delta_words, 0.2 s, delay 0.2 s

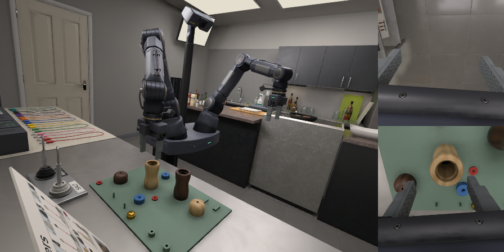R -114 281 647, -1 100 0, 80 1 -60, 72. L 463 152 964, 0 100 0, 71 0 71, 110. Base. Camera 1291, 3 25 97, 99 -11 0

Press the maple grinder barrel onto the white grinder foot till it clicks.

R right 11 down 9 tipaway 0 L right 0 tipaway 0 B500500500
